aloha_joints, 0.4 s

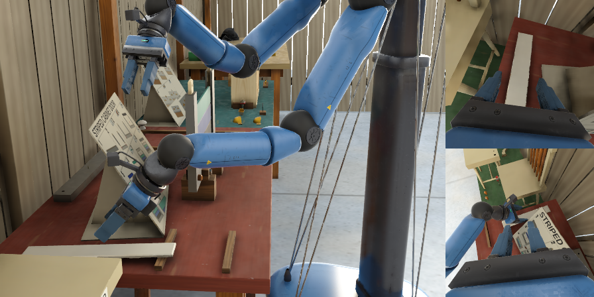R joints -34 54 72 17 -89 153, 639 249 345, 31 58 -76, 91 -41 6, 34. L joints 21 28 70 25 -62 142, 715 373 75, 67 -14 -73, -20 -98 0, 73. Torso joints 594. Base. Camera 630 1390 555, -15 -94 -30, -99 16 -1
[0.369, 0.486, 1.216, 0.429, -1.080, 2.484, 0.78, -0.602, 0.947, 1.257, 0.304, -1.548, 2.674, 0.36, 0.594, 0.000, 0.000, 0.000]

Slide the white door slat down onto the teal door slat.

[0.362, 0.507, 1.060, 0.467, -0.964, 2.418, 0.78, -0.602, 0.947, 1.259, 0.304, -1.549, 2.674, 0.36, 0.594, 0.000, 0.000, 0.000]
